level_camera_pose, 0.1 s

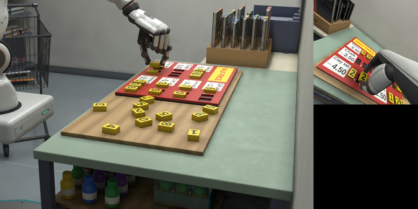R 4 393 1645, 4 100 -1, 96 -4 -29, 19, tips 21 38 176, 21 93 178, 10 63 91, -15 60 82, -31 59 74. Base. Camera 1319, 1 33 95, 100 -2 0
R501598661504600499596496471019t500500500i500500500m500500500r500500500l500500500 B500500500

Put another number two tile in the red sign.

R501600661503600499596496471004t500507498i500494498m500499501l501499501
